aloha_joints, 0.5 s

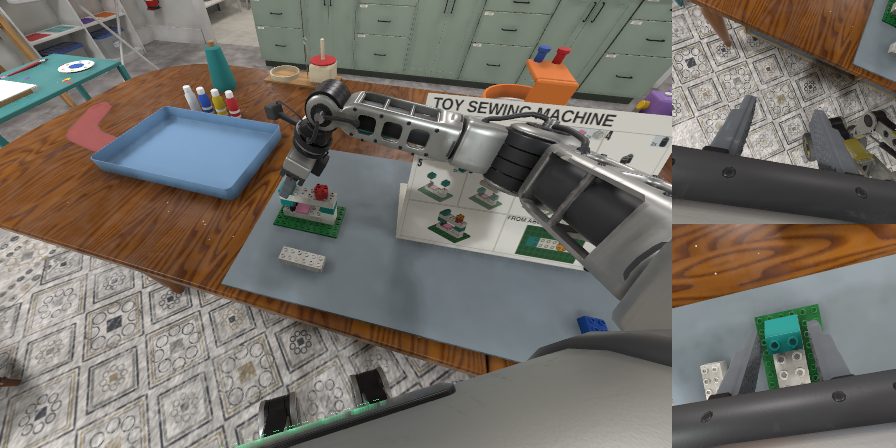R joints 69 25 -74 85 -107 68 -5, 529 -15 110, 22 40 -89, 88 -48 0, 45. L joints 63 134 -46 120 -49 73 -25, 258 447 353, 47 -17 -86, -34 -94 0, 54. Torso joints 378. Base. Head -14 52. Camera 113 -18 484, 60 -15 -79, -24 -97 0
[1.108, 2.339, -0.804, 2.100, -0.860, 1.271, -0.434, 0.49, 1.209, 0.430, -1.296, 1.485, -1.868, 1.184, -0.086, 0.41, 0.378, 0.000, 0.000, 0.000, -0.241, 0.908]

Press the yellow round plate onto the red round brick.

[1.108, 2.340, -0.805, 2.100, -0.861, 1.271, -0.435, 0.49, 1.249, 0.465, -1.276, 1.549, -1.843, 1.242, -0.047, 0.41, 0.378, 0.000, 0.000, 0.000, -0.241, 0.908]
